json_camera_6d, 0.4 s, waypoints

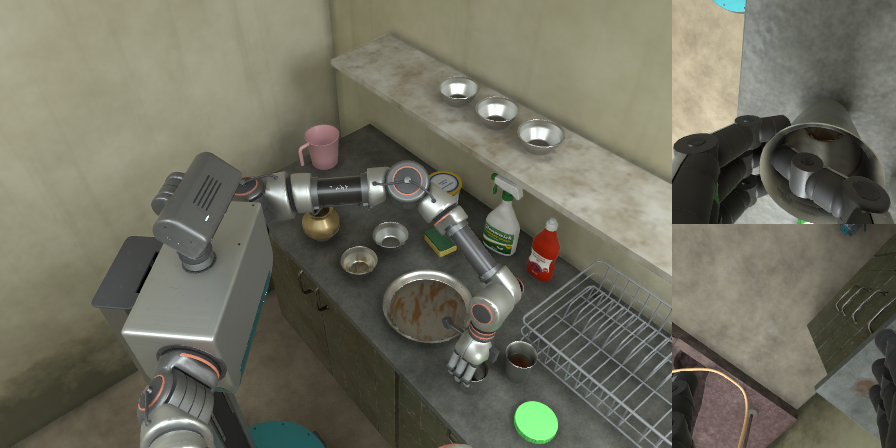R 167 485 869, 8 70 71, 15 -71 69, 126, tips 0 -75 145, 23 74 147, 0 74 147, -23 74 147. L 313 366 1365, -10 80 59, 75 -33 58, 0, tips 0 0 139, 23 -5 142, 0 -13 147, -23 -6 142. Base. Camera 1337, -8 -70 -71
{"right": {"position": [0.167, 0.485, 0.869], "rotation": [-0.986, -0.050, 0.161, 0.148, -0.713, 0.686], "gripper": 0.126, "thumb": [0.000, -0.075, 0.145], "index": [0.023, 0.074, 0.147], "middle": [0.000, 0.074, 0.147], "ring": [-0.023, 0.074, 0.147]}, "left": {"position": [0.313, 0.366, 1.365], "rotation": [-0.659, -0.496, 0.566, 0.745, -0.329, 0.580], "gripper": 0.000, "thumb": [0.000, 0.000, 0.139], "index": [0.023, -0.005, 0.142], "middle": [0.000, -0.013, 0.147], "ring": [-0.023, -0.006, 0.142]}, "base": [0.000, 0.000, 0.000]}

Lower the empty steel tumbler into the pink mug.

{"right": {"position": [0.167, 0.485, 0.869], "rotation": [-0.986, -0.050, 0.161, 0.148, -0.713, 0.686], "gripper": 0.126, "thumb": [0.000, -0.075, 0.145], "index": [0.023, 0.074, 0.147], "middle": [0.000, 0.074, 0.147], "ring": [-0.023, 0.074, 0.147]}, "left": {"position": [0.311, 0.357, 1.357], "rotation": [-0.659, -0.496, 0.565, 0.745, -0.330, 0.580], "gripper": 0.000, "thumb": [0.000, -0.021, 0.124], "index": [0.022, 0.009, 0.134], "middle": [0.000, 0.003, 0.141], "ring": [-0.023, 0.009, 0.134]}, "base": [0.000, 0.000, 0.000]}
